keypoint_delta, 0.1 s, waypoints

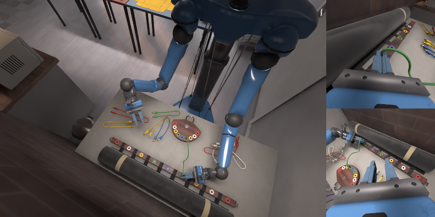R -147 806 297, 27 57 -78, -94 -1 -33, 27. L 112 1006 17, -92 39 -7, -7 1 100, 5. Base. Camera 1080, -1 90 43, 100 1 0

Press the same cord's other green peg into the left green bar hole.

R500502496498502502498501501 L499514500503507498502508507 B500500500
